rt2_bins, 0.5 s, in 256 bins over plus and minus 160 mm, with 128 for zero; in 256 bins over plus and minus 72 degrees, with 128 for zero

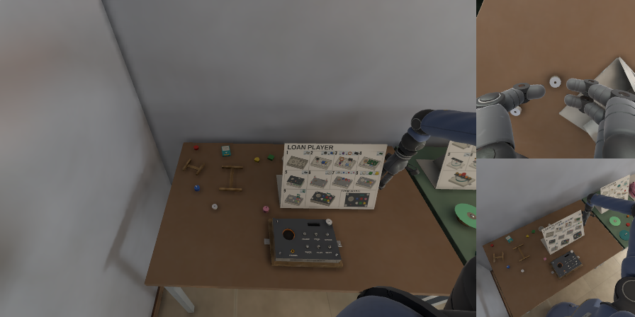R 611 -835 46, 0 0 -100, -37 93 0, 33, tips 0 -29 159, 15 27 160, -15 26 161. Base. Camera 132 -30 924, 66 -15 -74, -23 -97 -1

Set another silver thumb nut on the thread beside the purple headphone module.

0 128 128 106 128 128 128 199 128 128 128 128 128 128 128 128 128 128 128 128
